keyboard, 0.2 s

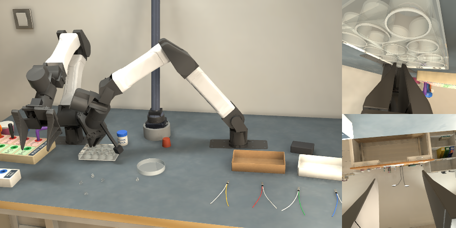R -433 548 1160, -10 51 -85, 99 6 -9, 75. L -308 643 1358, -44 73 53, -76 1 -65, 10. Camera 669, -2 37 93, 100 5 0

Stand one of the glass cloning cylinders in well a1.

L> x6
